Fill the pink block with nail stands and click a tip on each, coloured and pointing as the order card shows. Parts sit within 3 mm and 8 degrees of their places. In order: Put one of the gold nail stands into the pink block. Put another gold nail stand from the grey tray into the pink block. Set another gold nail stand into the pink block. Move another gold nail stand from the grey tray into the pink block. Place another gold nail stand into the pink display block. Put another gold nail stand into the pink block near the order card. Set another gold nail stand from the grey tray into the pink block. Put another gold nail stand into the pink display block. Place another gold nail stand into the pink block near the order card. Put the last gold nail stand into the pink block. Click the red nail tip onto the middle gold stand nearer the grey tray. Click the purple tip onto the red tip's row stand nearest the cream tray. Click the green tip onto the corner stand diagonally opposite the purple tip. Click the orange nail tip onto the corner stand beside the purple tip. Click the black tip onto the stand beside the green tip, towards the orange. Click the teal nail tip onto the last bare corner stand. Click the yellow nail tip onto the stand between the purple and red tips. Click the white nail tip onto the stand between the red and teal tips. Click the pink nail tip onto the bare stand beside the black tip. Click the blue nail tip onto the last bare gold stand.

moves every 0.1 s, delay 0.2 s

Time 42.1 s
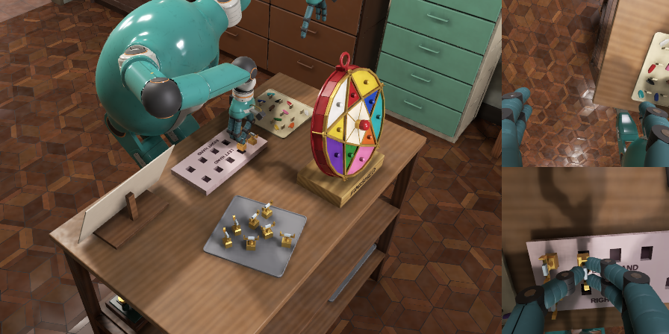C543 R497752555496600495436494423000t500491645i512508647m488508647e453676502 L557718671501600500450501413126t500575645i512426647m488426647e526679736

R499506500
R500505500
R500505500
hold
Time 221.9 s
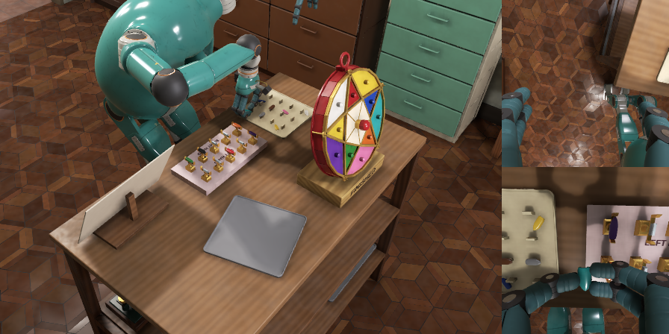C543 R499747578500600500432500426009t500486630i512513630m488511630e445684522 L552718694501600500450500413126t500575645i512426647m488426647e520679759

R483495466500538501500
R483496467500538501500i500496498m500498500e464493494
R483496468500539500500
R484496468500538500500
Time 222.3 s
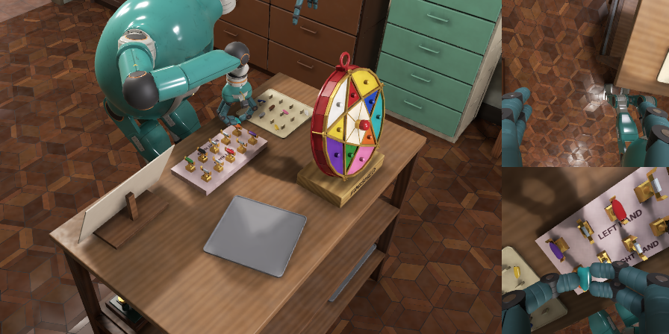C543 R491745563500600500403500477009t500486630i512513630m488511630e428683518 L552718694501600500450500413126t500575645i512426647m488426647e520679759

R484498468500538500500
R485499470499539500500
R485499471499539501500
R486499473500538500500
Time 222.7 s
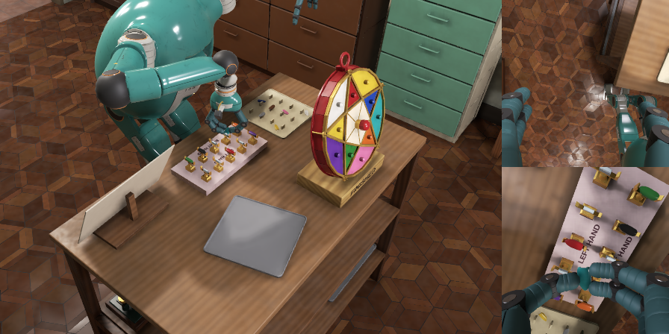C543 R484743549500600500406500535009t500485630i512512630m488511631e414682517 L552718694501600500450500413126t500575645i512426647m488426647e520679759

R487500474500538500500
R487502476500539500500
R488503478500539500500
R490504479500538500500
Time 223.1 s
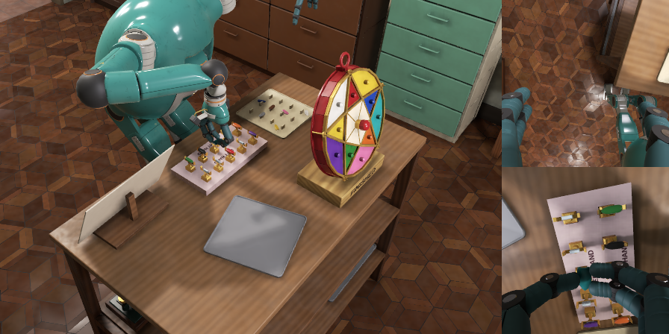C543 R476743536500600500448500585009t500485630i512512630m488511631e404682518 L552718694501600500450500413126t500575645i512426647m488426647e520679759

R491505481500538500500
R492507484500539500500
R494509487500539500500
R496511491500537500500
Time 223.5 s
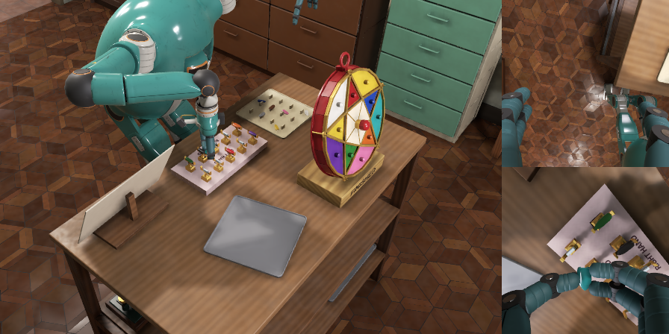C543 R473745528500600500497500600009t500485630i512512630m488511631e398683519 L552718694501600500450500413126t500575645i512426647m488426647e520679759

R497512494500534500500
R498511497499527500500
R499510499499520500500
R500508500500513500500
